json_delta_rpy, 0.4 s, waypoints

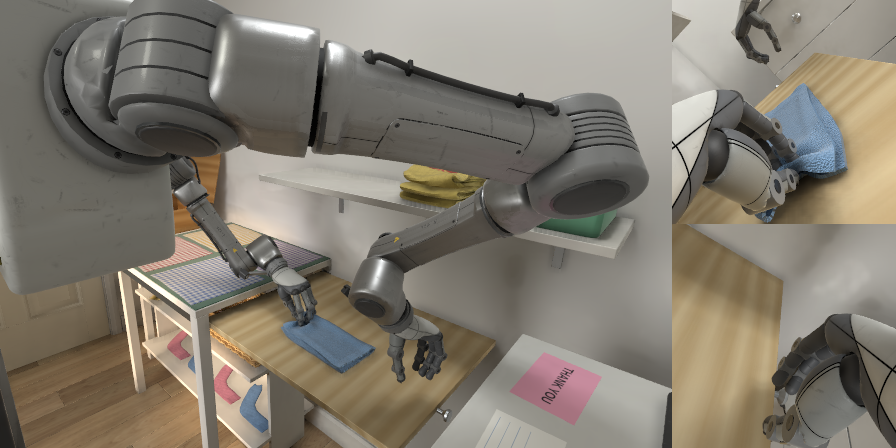R 497 -237 817, 0 0 -100, 97 -26 0, 30, tips 15 27 135, 25 74 135, 6 74 135, -12 74 132. L 552 144 743, 7 -36 -93, 4 93 -36, 0, tips 18 -48 131, 28 -62 135, 7 -64 135, -12 -58 132. Base. Camera -69 -563 1299, 70 66 -29, 69 -72 2

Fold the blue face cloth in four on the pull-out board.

{"right": {"position": {"x": 0.0, "y": 0.1, "z": 0.1}, "thumb": {"thumb_x": 0.1, "thumb_y": -0.4, "thumb_z": -0.5}, "index": {"index_x": 0.1, "index_y": 0.4, "index_z": -0.4}, "middle": {"middle_x": 0.0, "middle_y": 0.1, "middle_z": 0.0}, "ring": {"ring_x": 0.0, "ring_y": 0.1, "ring_z": 0.0}}, "left": {"position": {"x": 0.1, "y": -7.0, "z": 19.2}, "rotation": {"roll": 3.6, "pitch": -1.5, "yaw": 0.0}, "thumb": {"thumb_x": 3.0, "thumb_y": -28.8, "thumb_z": -16.2}, "index": {"index_x": -6.4, "index_y": 21.5, "index_z": -9.4}, "middle": {"middle_x": -1.0, "middle_y": 14.0, "middle_z": -6.0}, "ring": {"ring_x": 0.0, "ring_y": 2.1, "ring_z": 0.0}}}
